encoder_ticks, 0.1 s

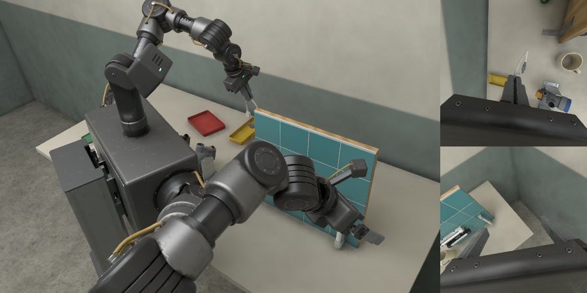R joints 46 137 -13 142 -51 19 -33, 315 -482 492, 67 -10 -73, -13 -99 1, 110. L joints 130 34 -115 117 -70 8 -86, 538 237 352, 35 -1 -93, -91 -22 -34, 4. Torso joints 772. Base. Camera -127 -815 1081, 35 71 -61, 86 -51 -9
2577,3611,1897,3667,1462,2260,1673,110,3526,2434,738,3384,1255,2135,1069,4,772,0,0,2048

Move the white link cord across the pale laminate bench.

2603,3618,1889,3673,1460,2273,1669,110,3535,2441,743,3406,1252,2133,1085,0,772,-24,0,2047
